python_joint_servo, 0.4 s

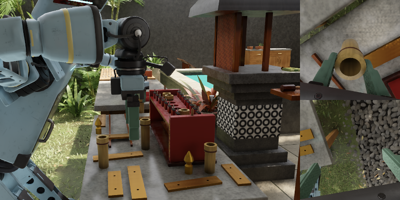R joints 52 108 -17 114 109 -92 17, 352 -506 303, 0 0 -100, 0 -100 0, 110. L joints 119 69 -111 55 102 -74 -150, 493 661 104, 1 0 -100, 71 -70 1, 46. Torso joints 402. Base. Camera 306 -1151 506, 13 97 -22, 99 -14 -1
right.servo_j([0.914, 1.882, -0.292, 1.982, 1.895, -1.608, 0.304])
right.gripper.move(0.110)
left.servo_j([2.079, 1.198, -1.943, 0.952, 1.786, -1.295, -2.627])
left.gripper.move(0.046)
torso.move(0.402)
base.move(0.000, 0.000, 0.000)

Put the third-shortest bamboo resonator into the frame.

right.servo_j([0.914, 1.882, -0.293, 1.983, 1.894, -1.607, 0.304])
left.servo_j([2.309, 1.231, -1.950, 1.029, 1.715, -1.496, -2.577])
left.gripper.move(0.036)
